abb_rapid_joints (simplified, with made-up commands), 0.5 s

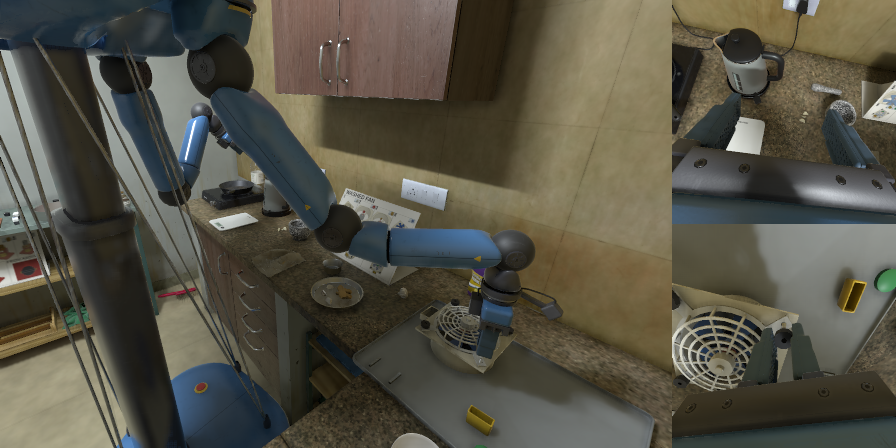R joints 65 33 64 0 -96 -170, 309 -713 850, 0 0 -100, -97 -25 0, 20. L joints 28 10 134 27 -104 158, 513 338 1087, 70 -12 -71, -16 -99 0, 94. Torso joints 696. Base. Camera -283 -775 1326, 73 57 -39, 63 -78 3
T_ROB_R: MoveAbsJ [65.4,32.7,63.8,0.1,-96.3,-170.1], v10, fine, tool0;
T_ROB_R: g_MoveTo 20.2;
T_ROB_L: MoveAbsJ [28.3,9.8,134.4,26.7,-104.1,158.4], v10, fine, tool0;
T_ROB_L: g_MoveTo 94.0;
Set_torso [695.7];
Set_base [0.0,0.0,0.0];

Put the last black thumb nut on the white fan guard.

T_ROB_R: MoveAbsJ [65.3,32.6,60.7,0.1,-93.2,-170.0], v40, fine, tool0;
T_ROB_R: g_MoveTo 17.2;
Set_base [-0.1,0.1,0.0];
